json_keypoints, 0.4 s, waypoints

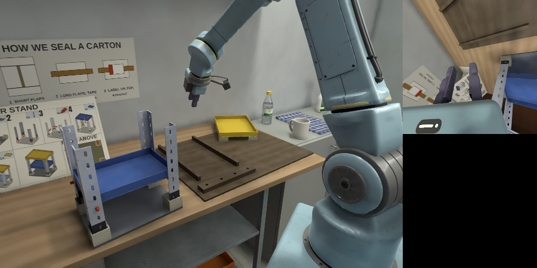R 568 -185 260, 40 -23 -89, -72 52 -46, 26. Base. Camera 90 480 480, 52 -77 -38, -83 -56 -1
{"arm": {"points": [520.9, -157.2, 366.9, 585.1, -196.7, 270.7, 551.9, -172.8, 249.7]}, "base": [0.0, 0.0, 0.000]}

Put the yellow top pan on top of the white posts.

{"arm": {"points": [471.1, -269.4, 297.5, 540.4, -322.7, 212.1, 512.6, -297.1, 185.9]}}
